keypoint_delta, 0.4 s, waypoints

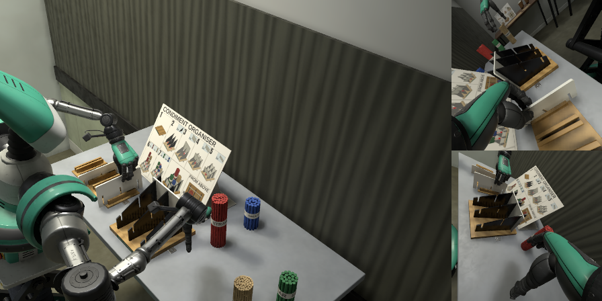R -62 988 1009, 0 100 1, 7 -1 100, 96, tips 15 -12 123, 21 106 124, 4 106 125, -13 107 122, -28 104 102. L -338 1103 1412, 0 100 0, -66 0 75, 0, tips 15 -38 124, 24 -53 125, 6 -53 125, -10 -40 59, -20 -38 54. Base. Camera 1194, 2 56 82, 100 -4 0

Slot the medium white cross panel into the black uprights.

R500500500t500500500r500500500 L504441495498501499499501500t503478491i497512495m499511494r500500500l500501500 B500500500
